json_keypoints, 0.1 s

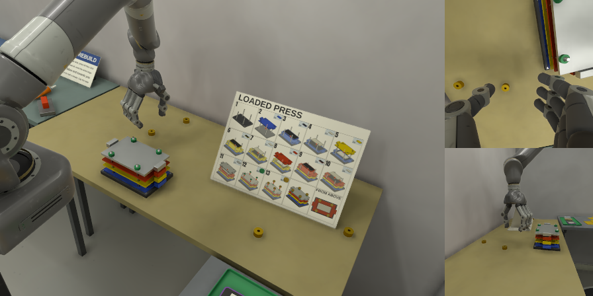R 658 99 124, -3 0 -100, -91 41 3, 85, tips 0 -61 176, 30 46 178, 0 47 178, -30 45 178. Base. Camera -243 -576 794, 75 31 -58, 43 -90 7
{"arm": {"points": [661.1, 98.5, 243.5, 705.6, 77.3, 122.2, 610.2, 120.3, 124.9], "thumb": [0.0, -61.0, 175.9], "index": [30.3, 45.9, 178.0], "middle": [0.0, 47.0, 178.2], "ring": [-30.3, 45.2, 177.9]}, "base": [0.0, 0.0, 0.000]}

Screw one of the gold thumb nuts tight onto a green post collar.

{"arm": {"points": [695.9, 116.4, 214.2, 733.1, 101.5, 93.5, 655.1, 132.2, 94.9], "thumb": [0.0, -50.0, 175.9], "index": [30.3, 33.8, 177.9], "middle": [0.0, 34.9, 178.2], "ring": [-30.3, 33.1, 177.9]}}
